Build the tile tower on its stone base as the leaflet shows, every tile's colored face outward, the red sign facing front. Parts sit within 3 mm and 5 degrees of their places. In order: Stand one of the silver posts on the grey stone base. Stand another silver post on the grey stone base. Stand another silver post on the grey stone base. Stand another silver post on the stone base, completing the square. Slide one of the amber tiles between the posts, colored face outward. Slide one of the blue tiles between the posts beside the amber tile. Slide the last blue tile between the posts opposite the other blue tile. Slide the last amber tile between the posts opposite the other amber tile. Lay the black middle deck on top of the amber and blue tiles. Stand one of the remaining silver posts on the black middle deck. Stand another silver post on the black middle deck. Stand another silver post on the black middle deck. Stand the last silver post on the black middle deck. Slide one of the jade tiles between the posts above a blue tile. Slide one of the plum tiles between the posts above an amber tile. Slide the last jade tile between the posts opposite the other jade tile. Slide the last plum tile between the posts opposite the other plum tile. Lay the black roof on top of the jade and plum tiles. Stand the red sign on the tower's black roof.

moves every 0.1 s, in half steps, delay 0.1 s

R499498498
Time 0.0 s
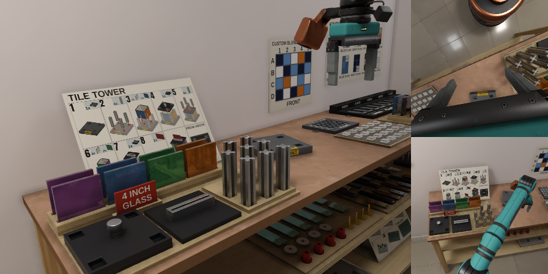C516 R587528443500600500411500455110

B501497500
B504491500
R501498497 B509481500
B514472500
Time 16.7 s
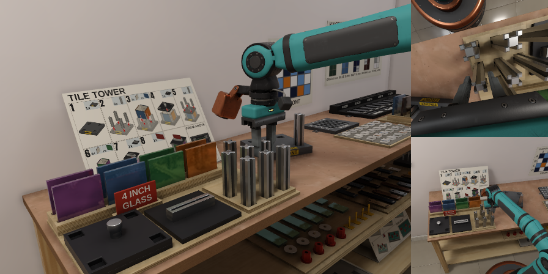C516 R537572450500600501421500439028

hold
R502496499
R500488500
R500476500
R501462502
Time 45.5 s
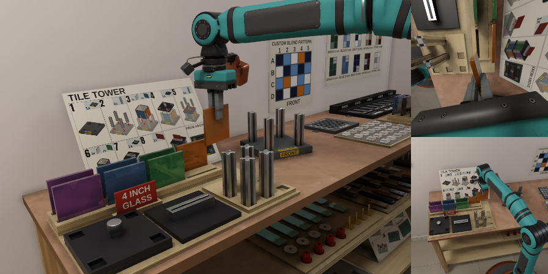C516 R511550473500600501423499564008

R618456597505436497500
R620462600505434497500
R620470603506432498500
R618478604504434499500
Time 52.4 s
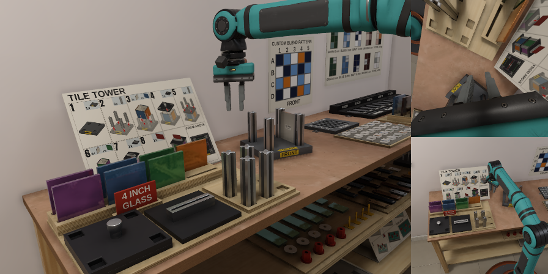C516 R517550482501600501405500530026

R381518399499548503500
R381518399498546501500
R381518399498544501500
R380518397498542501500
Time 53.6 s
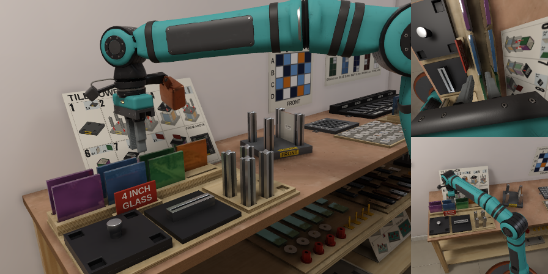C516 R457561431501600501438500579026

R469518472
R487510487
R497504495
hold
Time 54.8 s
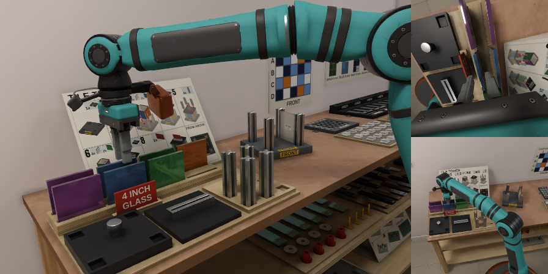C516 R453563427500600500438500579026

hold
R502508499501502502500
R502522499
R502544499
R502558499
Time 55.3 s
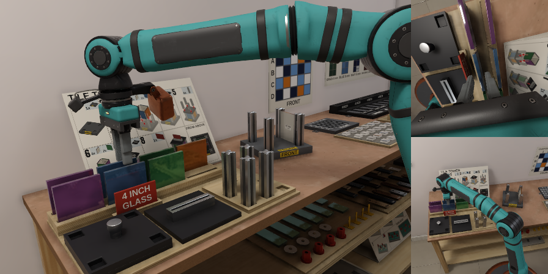C516 R453566427500600500439500579026

R504556499
R504542499
R504520499
hold
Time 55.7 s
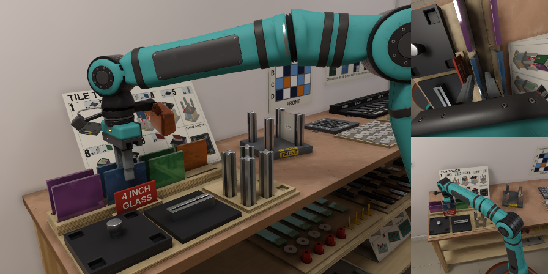C516 R453575427500600500439500579026

R502500499
hold
hold
hold
R502496499500500500474
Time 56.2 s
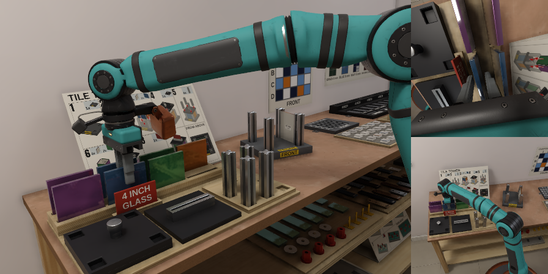C516 R453576427500600500439500579026

hold
hold
hold
R504494499
R504486499
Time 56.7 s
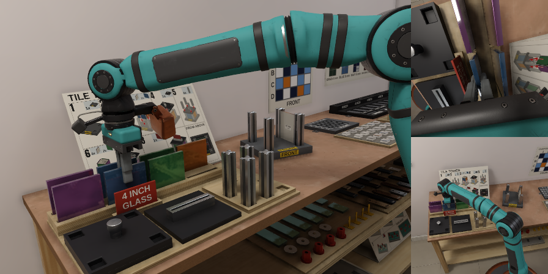C516 R453576427500600500439500579008

R504472499
R502446499
R500422500500498500500
R496392501500490500500
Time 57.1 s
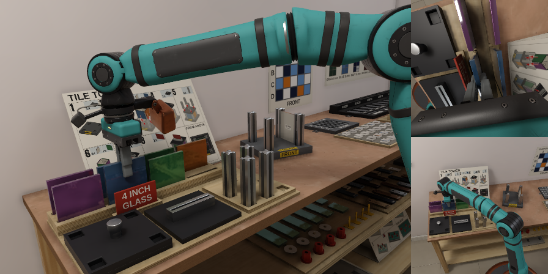C516 R453571427500600500439500579008

R495374503500482500500
R495374511500472500500
R498386523500468500500
R512408540500464500500
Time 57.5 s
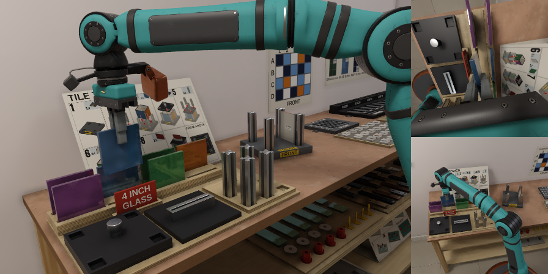C516 R452548429500600500428500569008

R526426557500460500500
R551446576503450501500
R569458591503440501500
R588472605503428501500
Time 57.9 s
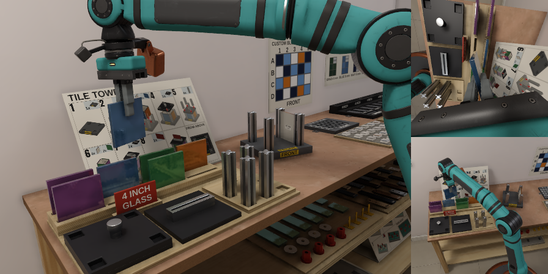C516 R459538441500600501411500546008

R598480613502420499500
R605488617504412499500
R607492616504406499500
R610496614506402501500
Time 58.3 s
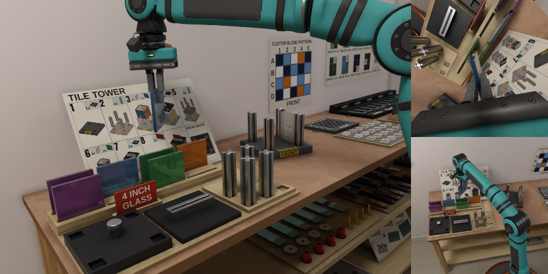C516 R473536459500600502400500503008

R610498614504400502500
R612500613504398502500
R612502613503398501500
R611502611503400501500
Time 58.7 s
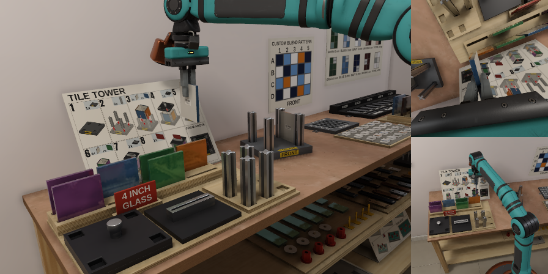C516 R495536481497600503422499438008

R610502609503402501500
R611500608502406503500
R613500607502408503500
R616500608501414502500
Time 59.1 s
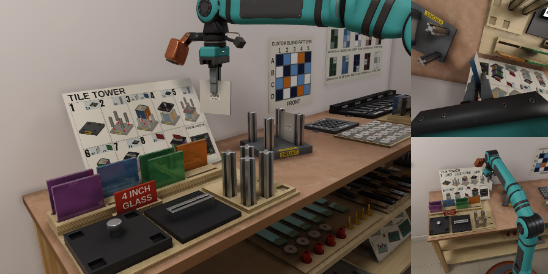C516 R511537498495600502462500407008

R615500606501420502500
R615500606501428502500
R614498604501436502500
R614500602500448500500
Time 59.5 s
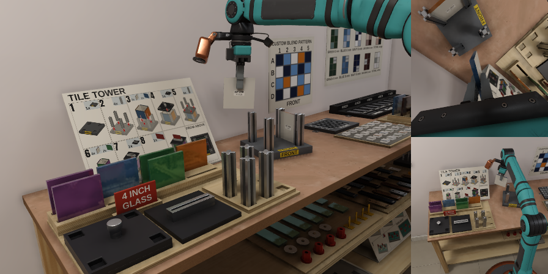C516 R531538517493600499510500400008

R608502596502458499500
R595506583502474499500
R576508567502486499500
R553512544
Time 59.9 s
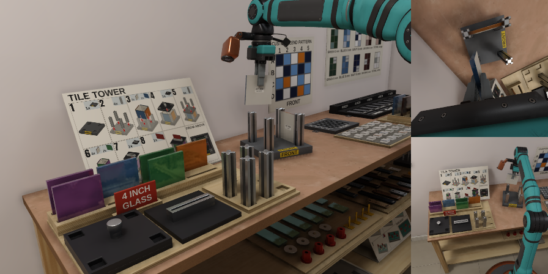C516 R550539535493600498534500406008

R531512525
R514510510
hold
hold
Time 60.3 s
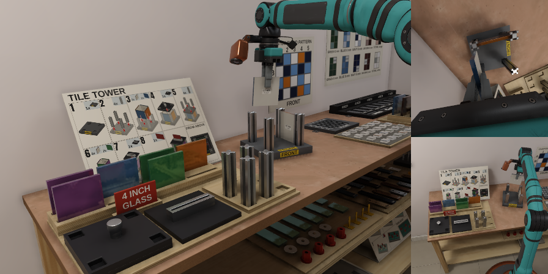C516 R555541539493600498534500406008

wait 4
R498498497
hold
hold
hold
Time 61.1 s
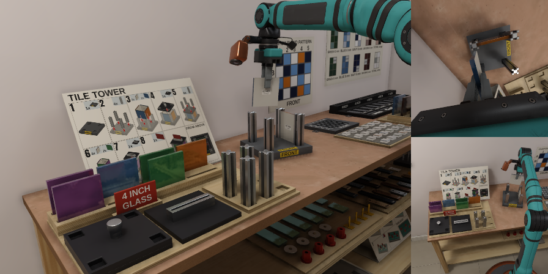C516 R554541539493600498534500406008

hold
R504502499
R506510501500498500500
R508518502
R507520500
R507520500
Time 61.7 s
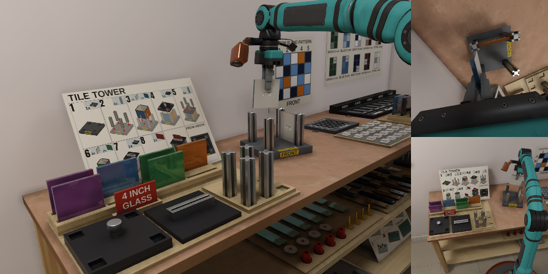C516 R555543539493600498535500406008

R506520498
R502522499501500497500
R496524498503500493500
R492526496503500491500
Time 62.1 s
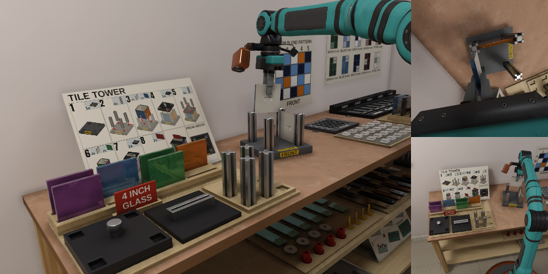C516 R556548539494600498535500406008

R491528494505500489500
R494534494
R498544497502500496500
R501562497
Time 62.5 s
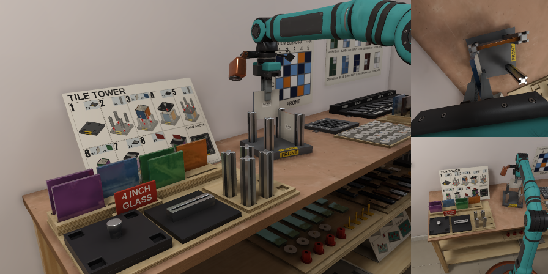C516 R554554539500600500535500406008

R502574499
R501572497
R501560497
R501542497
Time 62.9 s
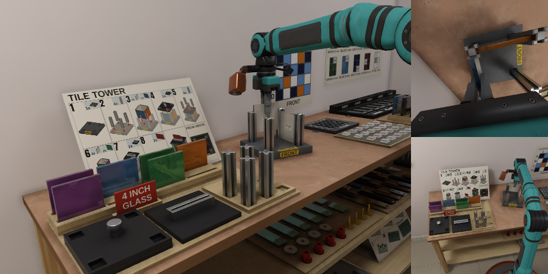C516 R554567539500600500535500406008

R500528500
hold
hold
hold
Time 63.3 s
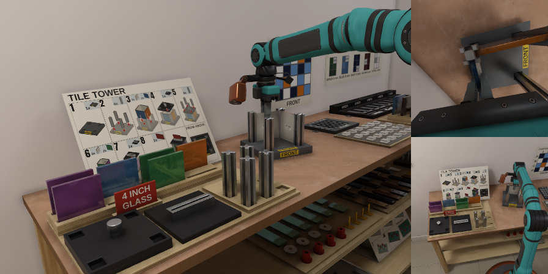C516 R554572539500600500535500406008

R501502497500500500518
hold
hold
R502496499
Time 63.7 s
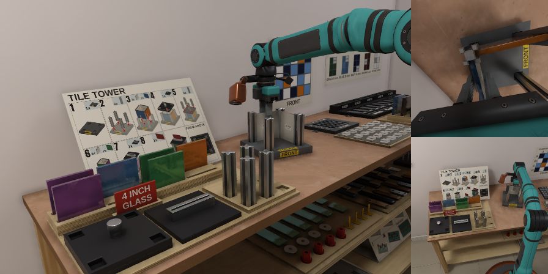C516 R554573539500600500535500406026

R502490499
R502480499
R501460497
R501436497
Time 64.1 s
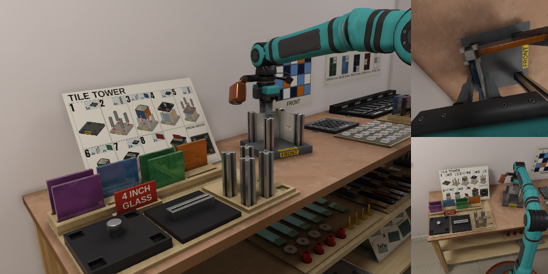C516 R554571539500600500535500406026

R496420493
R488416486
R470424470
R450434447500498500500
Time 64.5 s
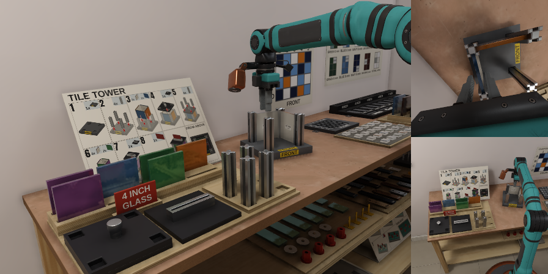C516 R553558538500600500535500406026

R425448425500496500500
R406464404500494500500
R393480394500492500500
R388494387498490501500
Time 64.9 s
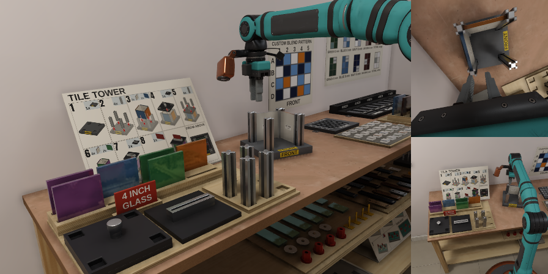C516 R542550527500600500536500407026

R387502386498490501500
R387508386498490501500
R386512384500488500500
R385514387499488503500
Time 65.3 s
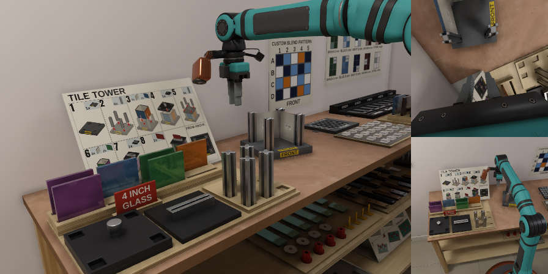C516 R522550507500600500542500409026

R385516387499488503500
R386518388499488503500
R385518387498488501500
R385518387498488501500
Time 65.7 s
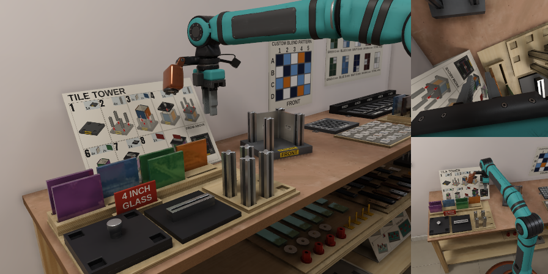C516 R499553485500600501549501413026

R385516387498488501500
R385516390498488501500
R385514390498488501500
R383512391498488501500
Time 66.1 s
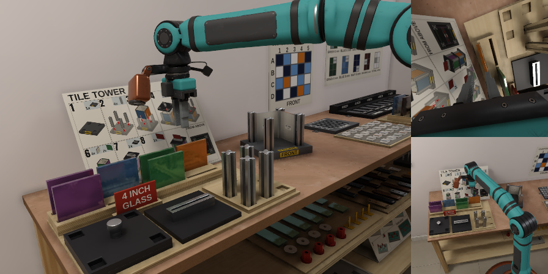C516 R481556468500600501554500416026

R383512391498490501500
R385514394498492501500
R395516402499494503500
R410518416
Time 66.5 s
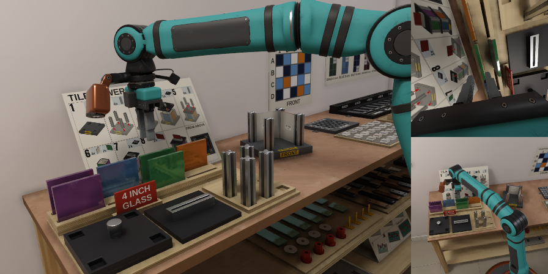C516 R458559447501600500560500420026

R434518438499498503500
R459518460
R478514478
R493506490500498500500
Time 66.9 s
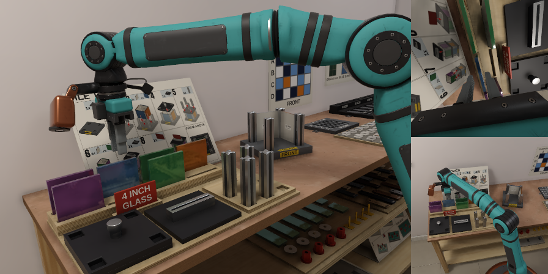C516 R447562437500600500561500421026

hold
R502498499
hold
hold
hold
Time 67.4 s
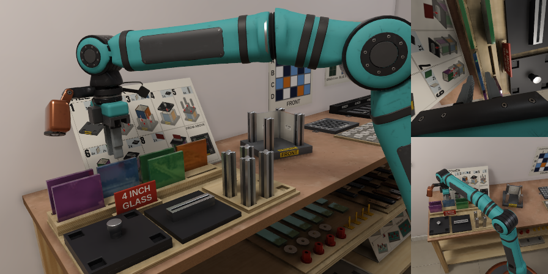C516 R446563436500600500562500421026

hold
R506496501
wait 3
R502496499
hold
R502498499
R502508499
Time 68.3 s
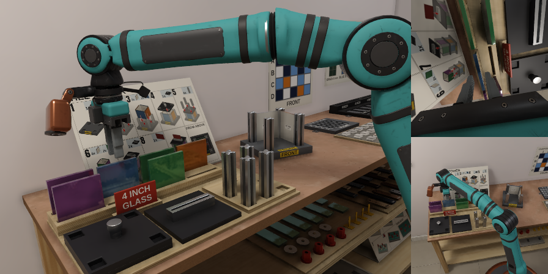C516 R446563436500600500562500421026

R502522499498502501500
R503542501
R504558499
R504556499
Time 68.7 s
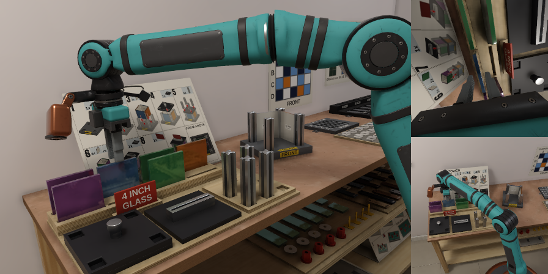C516 R446568436500600500561500421026

R503542498
R502522499
hold
hold
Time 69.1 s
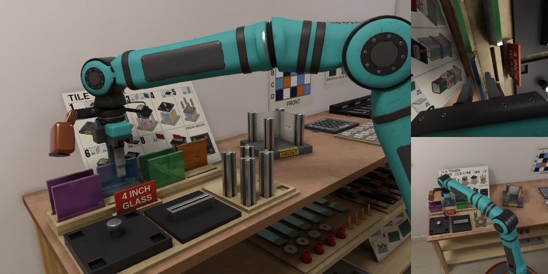C516 R446576436500600500561500421026

hold
R503496501500500500474
hold
hold
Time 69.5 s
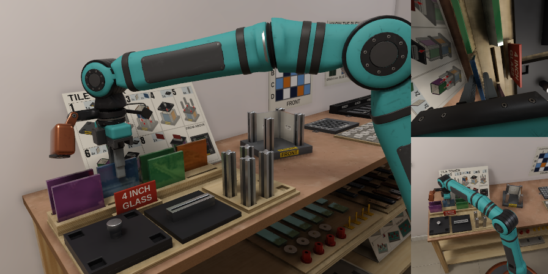C516 R446576436500600500561500421007

R503496498
R503494498
R503486498
R502474499
R502448499
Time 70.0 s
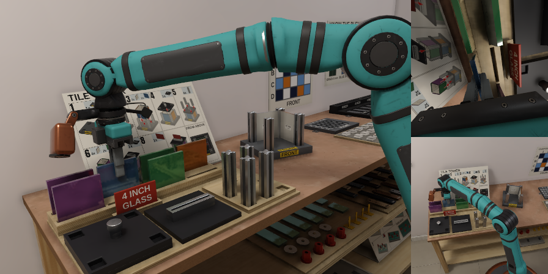C516 R446575436500600500561500421008

R502424499
R503394498
R506376498
R509368499501504502500
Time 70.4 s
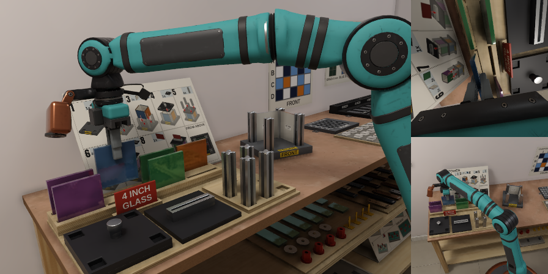C516 R446562436500600500561500421008

R514374503
R524394508500506500500
R536420514
R555446528498506501500
